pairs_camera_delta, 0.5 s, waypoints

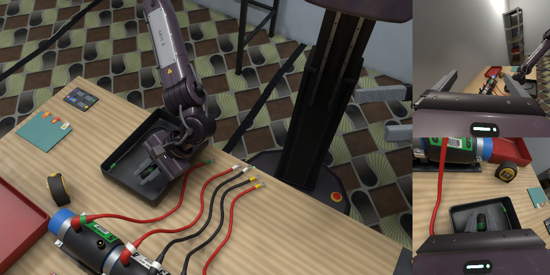R -158 97 962, -67 57 47, -62 -78 7, 17. L 241 -35 545, -100 6 4, 1 -49 87, 110. Camera 875, 0 -61 -79

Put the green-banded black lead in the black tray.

R: position x=+1 y=+12 z=+16 rotation rx=-0.9 ry=+1.0 rz=-0.3 grip=-17 | L: position x=+0 y=+0 z=+0
